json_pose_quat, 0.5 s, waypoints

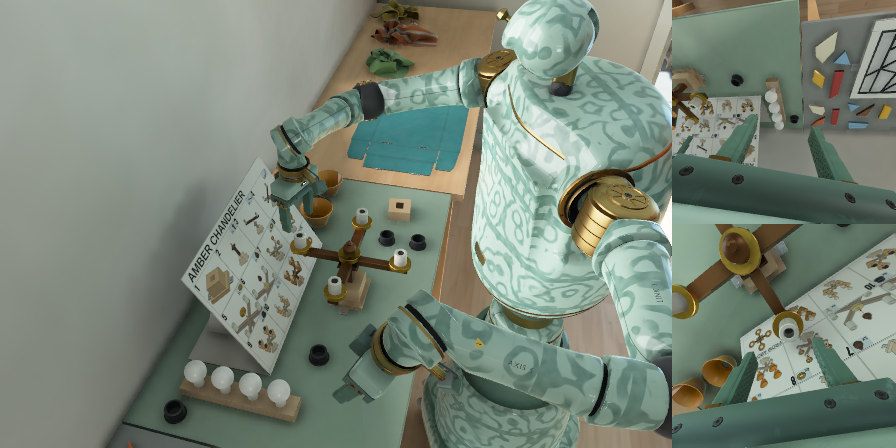R 530 -153 205, 1 0 -100, 68 73 1, 67. L 481 366 325, 35 -33 -88, 68 73 -1, 62. Base. Camera 556 850 1047, -8 -75 -66, -99 13 -3
{"right": {"position": [0.530, -0.153, 0.205], "rotation": [0.006, 0.365, 0.931, 0.001], "gripper": 0.067}, "left": {"position": [0.481, 0.366, 0.325], "rotation": [0.229, 0.352, 0.903, -0.093], "gripper": 0.062}, "base": [0.000, 0.000, 0.000]}

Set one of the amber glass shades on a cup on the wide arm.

{"right": {"position": [0.532, -0.267, 0.285], "rotation": [0.030, 0.363, 0.931, -0.010], "gripper": 0.083}, "left": {"position": [0.481, 0.365, 0.325]}}
